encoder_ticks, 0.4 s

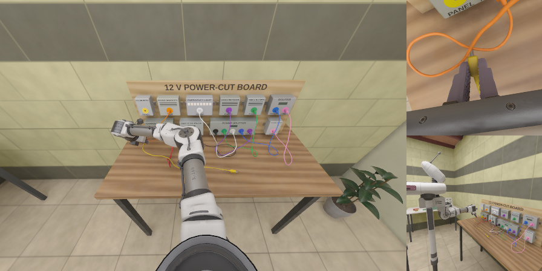R joints -6 91 -100 70 62 -77 88, 839 394 871, 53 -5 -85, -12 -99 -2, 13. Torso joints 636. Base. Camera 255 4 1437, 76 4 -65, 6 -100 0
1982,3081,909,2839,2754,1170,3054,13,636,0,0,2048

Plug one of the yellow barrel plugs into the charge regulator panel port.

1874,3065,925,2750,2757,1059,3207,0,636,0,0,2048
